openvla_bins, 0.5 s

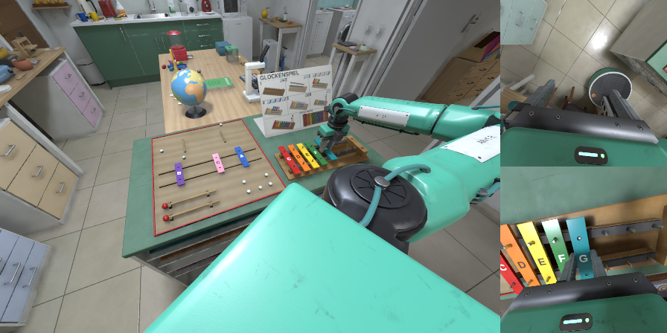R 336 -81 769, 0 66 75, 95 -23 20, 27. L -590 273 107, 0 67 74, 69 -54 48, 110. Base. Head -46 48. Camera 581, 0 -67 -75

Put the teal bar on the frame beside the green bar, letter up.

128 134 135 128 128 128 1 128 128 128 128 128 128 255 128 128 128 128 128
